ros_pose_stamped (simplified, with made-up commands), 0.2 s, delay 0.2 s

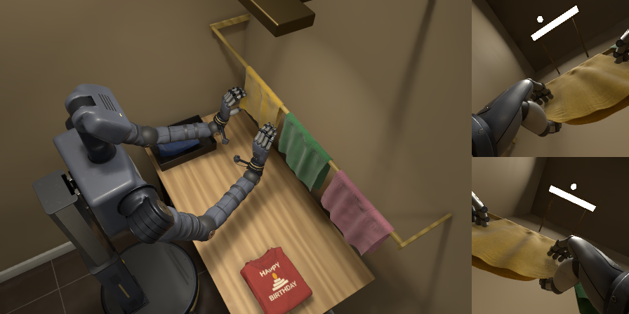R 660 -83 1203, 88 18 44, -45 2 89, 50, tips 15 15 124, 21 79 125, 4 79 125, -13 80 122, -27 82 110. L 682 111 1205, 86 -28 43, 43 -6 -90, 50, tips 14 -14 124, 21 -79 126, 4 -80 126, -13 -80 122, -28 -82 110. Base. Camera -33 -696 2248, 38 45 -81, 80 -60 4
right_pose: {position: {x: 0.6600, y: -0.0827, z: 1.2028}, orientation: {x: 0.312, y: 0.429, z: 0.625, w: 0.573}}
right_gripper: {position: 0.0495}
right_thumb: {thumb_x: 0.0146, thumb_y: 0.0146, thumb_z: 0.1240}
right_index: {index_x: 0.0214, index_y: 0.0791, index_z: 0.1254}
right_middle: {middle_x: 0.0037, middle_y: 0.0792, middle_z: 0.1252}
right_ring: {ring_x: -0.0126, ring_y: 0.0798, ring_z: 0.1216}
right_little: {little_x: -0.0273, little_y: 0.0818, little_z: 0.1096}
left_pose: {position: {x: 0.6825, y: 0.1110, z: 1.2049}, orientation: {x: -0.296, y: 0.443, z: -0.665, w: 0.523}}
left_gripper: {position: 0.0501}
left_thumb: {thumb_x: 0.0145, thumb_y: -0.0144, thumb_z: 0.1243}
left_index: {index_x: 0.0212, index_y: -0.0792, index_z: 0.1256}
left_middle: {middle_x: 0.0038, middle_y: -0.0797, middle_z: 0.1257}
left_ring: {ring_x: -0.0128, ring_y: -0.0801, ring_z: 0.1218}
left_little: {little_x: -0.0279, little_y: -0.0819, little_z: 0.1095}
base: {forward: 0.0000, left: 0.0000, turn_left: 0.000}

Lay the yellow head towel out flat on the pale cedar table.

right_pose: {position: {x: 0.6533, y: -0.0827, z: 1.2037}, orientation: {x: 0.312, y: 0.429, z: 0.625, w: 0.573}}
right_gripper: {position: 0.0500}
right_thumb: {thumb_x: 0.0147, thumb_y: 0.0143, thumb_z: 0.1240}
right_index: {index_x: 0.0214, index_y: 0.0793, index_z: 0.1254}
right_middle: {middle_x: 0.0037, middle_y: 0.0793, middle_z: 0.1251}
right_ring: {ring_x: -0.0126, ring_y: 0.0788, ring_z: 0.1216}
right_little: {little_x: -0.0273, little_y: 0.0808, little_z: 0.1096}
left_pose: {position: {x: 0.6751, y: 0.1125, z: 1.2045}, orientation: {x: -0.296, y: 0.443, z: -0.665, w: 0.523}}
left_gripper: {position: 0.0486}
left_thumb: {thumb_x: 0.0155, thumb_y: -0.0154, thumb_z: 0.1243}
left_index: {index_x: 0.0211, index_y: -0.0798, index_z: 0.1256}
left_middle: {middle_x: 0.0038, middle_y: -0.0787, middle_z: 0.1257}
left_ring: {ring_x: -0.0128, ring_y: -0.0791, ring_z: 0.1218}
left_little: {little_x: -0.0279, little_y: -0.0809, little_z: 0.1095}
base: {forward: 0.0002, left: 0.0000, turn_left: 0.000}
